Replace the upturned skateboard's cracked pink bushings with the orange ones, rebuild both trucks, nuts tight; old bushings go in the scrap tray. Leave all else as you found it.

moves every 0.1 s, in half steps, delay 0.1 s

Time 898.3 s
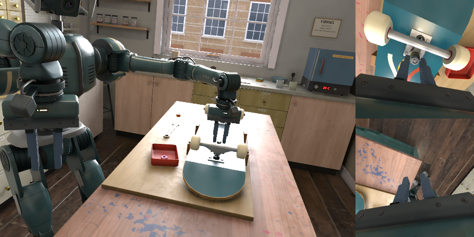C519 R444565358500600500407500463025e371508376 L544591469500600500400500507023e507540535

L500500500500502500477
hold
hold
hold
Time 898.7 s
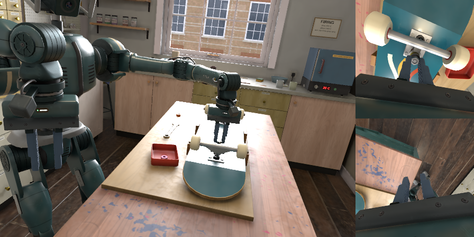C519 R444565358500600500407500463025e371508376 L544591469500600500400500508016e507540535

L500500500500508500500
L500500500500544500500
L500500500500584500500
L500500500500606500500
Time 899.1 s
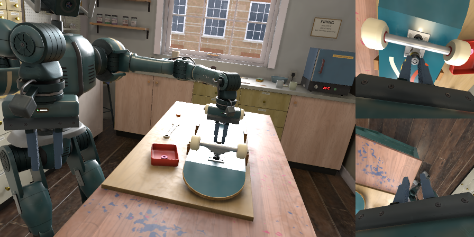C519 R444565358500600500407500463025e371508376 L544591469500600500404500529016e507540535

L500500500500610500500
L500500500500610502500
L500500500500610502500
L500500500500610502500
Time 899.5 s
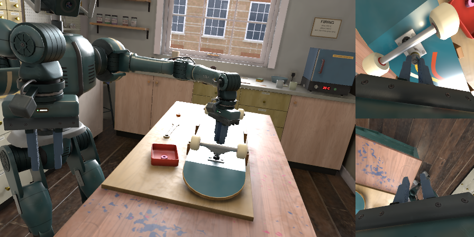C519 R444565358500600500407500463025e371508376 L544591469500600500454500589016e507540535

L500500500500610502500
L500500500500610502500
L500500502500610502500
L500500502500610502500
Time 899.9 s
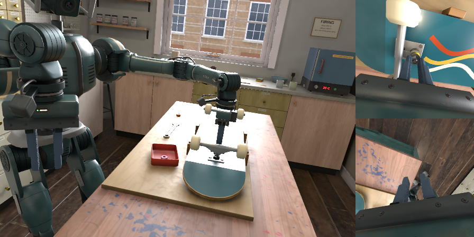C519 R444565358500600500407500463025e371508376 L544591469501600500532500595016e507540535

L500500502500610502500
L500500502500610502500e500492502
L500500502500610502500
L500500502500612502500
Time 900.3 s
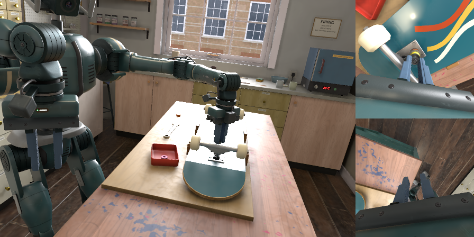C519 R444565358500600500407500463025e371508376 L544591469501600500590499543016e507539535

L500500502500612502500
L500500502500610502500
L500500502502610502500
L500500502502610502500
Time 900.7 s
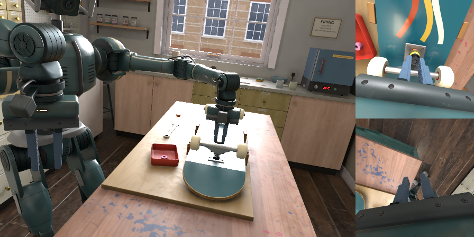C519 R444565358500600500407500463025e371508376 L544591469501600500593499464016e507539535

L502500502502610502500
L502500502502610502500
L502500502502610502500
L502500502502610502500
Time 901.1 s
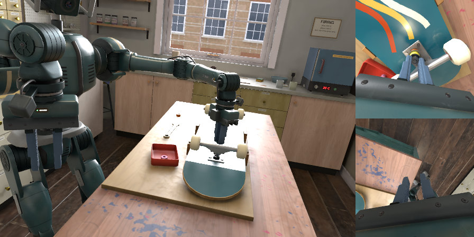C519 R444565358500600500407500463025e371508376 L544591469501600500548499412016e507539535

L502500502502610502500
L502500500500610502500
L502500500500602502500
L502500500500566500500
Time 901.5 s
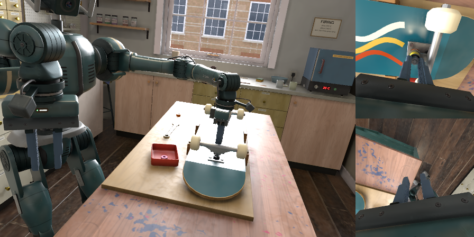C519 R444565358500600500407500463025e371508376 L544591469500600500461500408016e507539535

L502500500500526500500
hold
hold
L502500500500498500510
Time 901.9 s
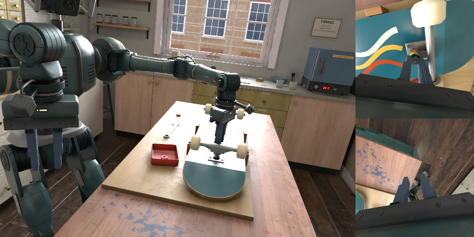C519 R444565358500600500407500463025e371508376 L544591469500600500443500418016e507539535

L502500500500498500507
hold
hold
L498500500500492500500
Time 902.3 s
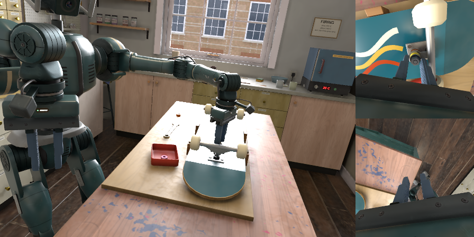C519 R444565358500600500407500463025e371508376 L544591470500600500443500418026e507539535

L498500500500456500500
L500500500500416500500
L500500500502394500500
L500500500502390500500
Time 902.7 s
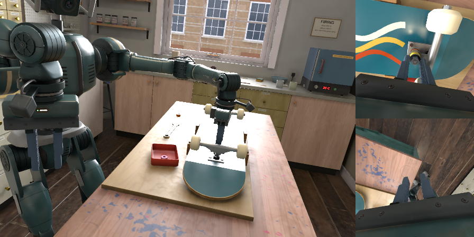C519 R444565358500600500407500463025e371508376 L544591469500600500471500404023e507539535

L500500500500390498500
L500500500500390498500e502492502
L500500500500390500500
L500500500500388500500
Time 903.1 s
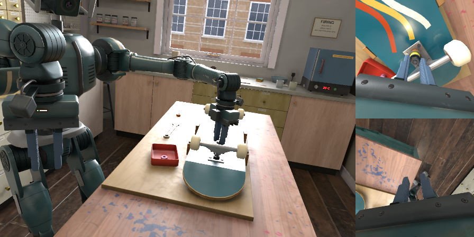C519 R444565358500600500407500463025e371508376 L544591470500600500558500418023e507539535

L500500500500388498500
L500500500500390498500
L500500500500390500500
L500500500500390500500
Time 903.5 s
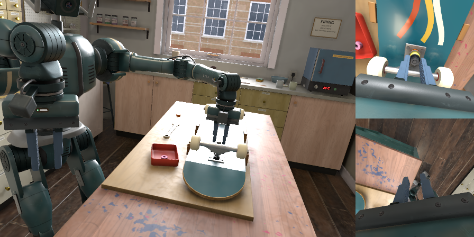C519 R444565358500600500407500463025e371508376 L544591469500600500599500485023e507539535

L500500500502390500500
L500500500502390498500
L500500500500390498500
L500500500500390498500
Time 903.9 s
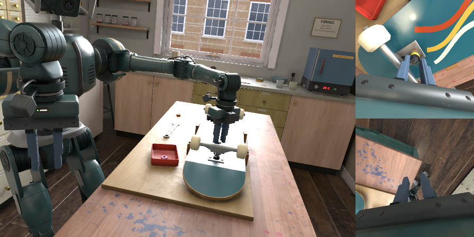C519 R444565358500600500407500463025e371508376 L544591469500600500579500561023e507539535

L500500500500390500500
L500500498500390500500
L500500500500390500500
L500500500502390498500
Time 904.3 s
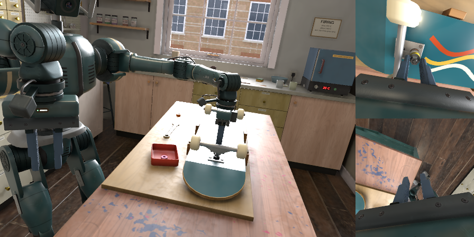C519 R444565358500600500407500463025e371508376 L544591469500600500521500598023e507540535

L500500500502390498500
L500500500500390498500
L500500500500388500500
L500500500500388500500
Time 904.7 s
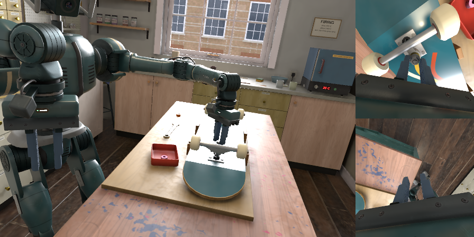C519 R444565358500600500407500463025e371508376 L544591469500600500444500583023e507540535

L500500500500390500500
L500500500500398498500
L500500500500434500500
hold
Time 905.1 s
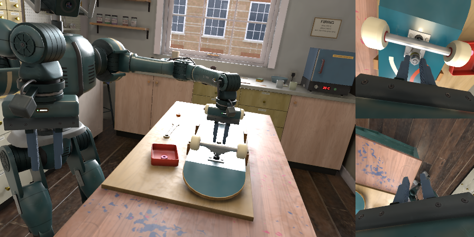C519 R444565358500600500407500463025e371508376 L544591469500600500401500512023e507541535

hold
hold
L500500500500500500477
hold
hold
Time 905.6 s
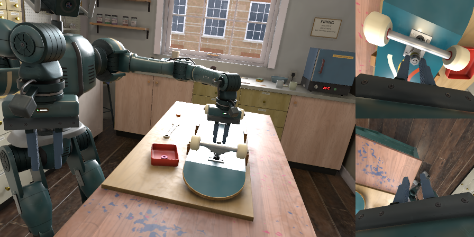C519 R444565358500600500407500463025e371508376 L544591469500600500400500507018e507541535

hold
L500500500500524500500
L500500500500568500500
L500500500500598500500e500488502
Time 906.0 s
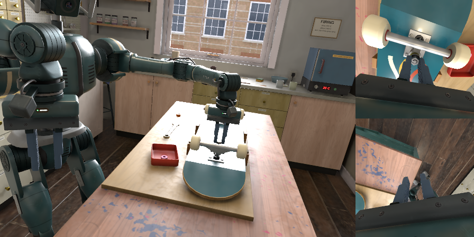C519 R444565358500600500407500463025e371508376 L544591469500600500402500520016e507541535

L500500500500608500500
L500500500500610500500
L500500500500610502500
L500500500500610502500
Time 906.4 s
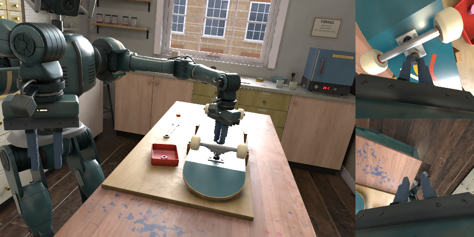C519 R444565358500600500407500463025e371508376 L544591469500600500445500584016e507539535

L500500500500610502500
L500500500500610502500
L500500500500610502500
L500500502500612502500
